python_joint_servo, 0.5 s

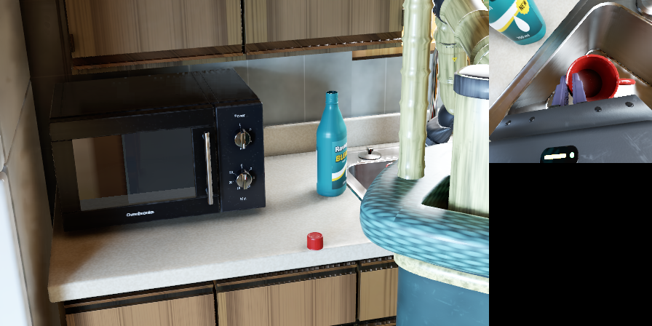R joints -38 66 -10 100 99 42 26, 461 384 202, -6 61 -79, 99 11 0, 9. Torso joints 869. Camera -1191 -263 913, 78 52 -35, 55 -84 -4
arm.servo_j([-0.666, 1.147, -0.174, 1.749, 1.727, 0.727, 0.448])
arm.gripper.move(0.009)
torso.move(0.869)

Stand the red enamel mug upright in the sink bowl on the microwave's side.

arm.servo_j([-0.673, 1.462, -0.167, 1.294, 1.667, 0.685, 0.658])
arm.gripper.move(0.000)
